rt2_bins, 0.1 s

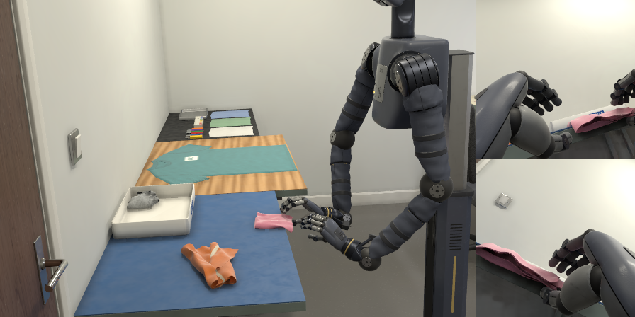R 425 -88 1, 93 26 -28, 29 1 96, 30, tips 15 24 124, 21 70 125, 4 69 125, -13 70 122, -27 72 109. L 364 62 12, 78 -59 -22, -28 -1 -96, 40, tips 15 -19 124, 21 -75 126, 4 -74 125, -13 -75 122, -27 -77 109. Base. Camera 556 1844 748, 2 -97 -26, -100 0 -6

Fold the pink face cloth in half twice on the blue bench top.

0 126 128 126 127 129 124 174 128 128 128 128 128 128 128 128 128 128 128 128 128 128 128 128 128 128 128 128 128 148 128 128 128 128 128 128 128 128 128 128 128 128 128 128 128 128 128 128
